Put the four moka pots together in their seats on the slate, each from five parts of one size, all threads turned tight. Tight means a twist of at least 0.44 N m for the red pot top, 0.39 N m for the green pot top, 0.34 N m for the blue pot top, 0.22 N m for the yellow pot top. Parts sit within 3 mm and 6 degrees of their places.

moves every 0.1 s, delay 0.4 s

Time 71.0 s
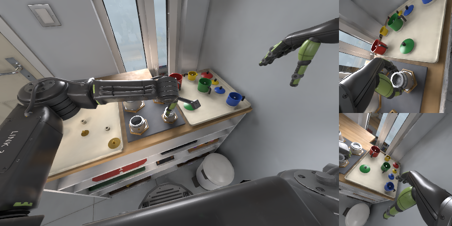C551 R583547331500600501479499598096t515488623i521606624m504606625r487607622l472604602e630544263 L500608341479598499467492406040t515483625i524428626m506428625r490459562l479460556e427550300

L497502500496500494500
L497502499497500496500
L498502499498500498500
hold
Lt499496499
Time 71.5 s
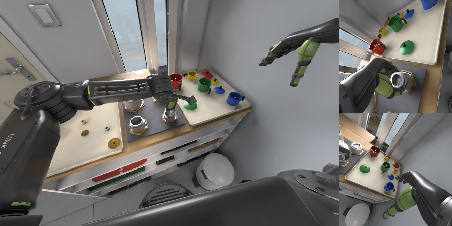C551 R583547331500600501479499598096t515488623i521606624m504606625r487607622l472604602e630544263 L500608342488599494466490407039t515483625i524428626m506429625r490459562l479460556e422553299

hold
hold
L498500498
L499497498
L499495498
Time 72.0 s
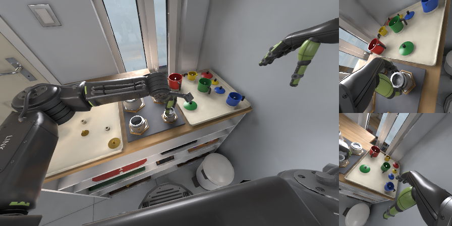C551 R583547331500600501479499598096t515488623i521606624m504606625r487607622l472604602e630544263 L500608342492599491465489407039t515483625i524429626m506429624r490459562l479460556e421554299

L499494499
L499495499
hold
hold
hold
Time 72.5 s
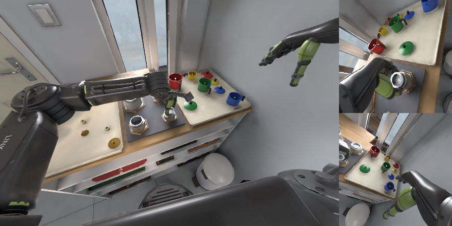C551 R583547331500600501479499598096t515488623i521606624m504606625r487607622l472604602e630544263 L500607342492599491465489407039t514483624i524429626m506428625r490459562l479460556e421553299

L500498498503500503500
L500498498505500507500
L501498498506500509500
L501498498506500509500
hold
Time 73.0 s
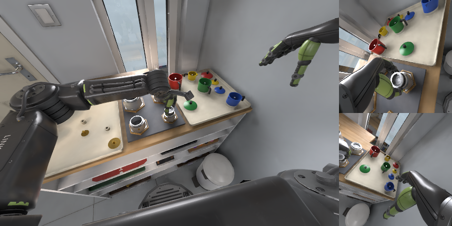C551 R583547331500600501479499598096t515488623i521606624m504606625r487607622l472604602e630544263 L500606342490599492466489407039t514483624i524429626m506428625r490459562l479460556e421552299

L499499499t501496500
hold
hold
hold
hold
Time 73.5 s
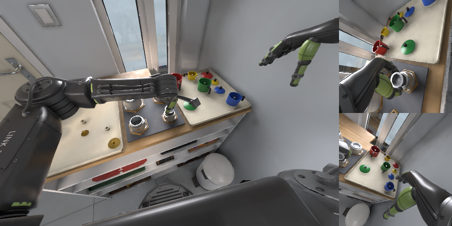C551 R583547331500600501479499598096t515488623i521606624m504606625r487607622l472604602e629544263 L500606342479598500466492406039t514483624i524429626m506428625r490459562l479460556e426550300

L499502498
L499505498
L499504498
L500502498
L501501498
L501501498
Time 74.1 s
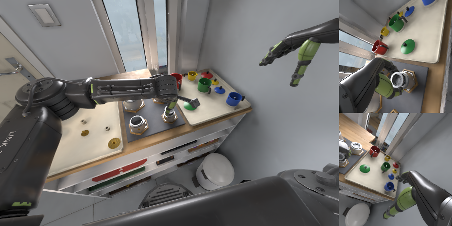C551 R583547331500600501479499598096t515488623i521606624m504606625r487607622l472604602e630544263 L500607341479598499466492406039t514483624i524429626m506428625r490459562l479460556e426550300

L500501498498500498500
L498501499497500495500
L497502500496500493500
L497502500495500493500e490504497
L497502499496500494500
